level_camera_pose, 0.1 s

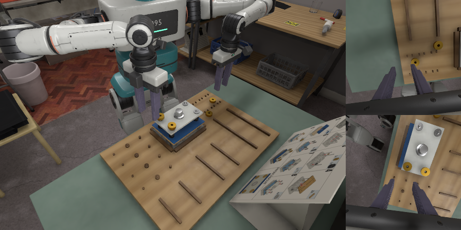R -71 455 490, 1 100 0, 77 0 -63, 50. L 215 525 739, 0 100 0, -74 0 -68, 42. Base. Camera 619, 1 69 72, 100 -1 0
R482614372501600500577500437050 L554631435500600500426500432042 B500500500

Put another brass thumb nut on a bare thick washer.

R476615367500600500577500437050 L548635430500600500426500432042
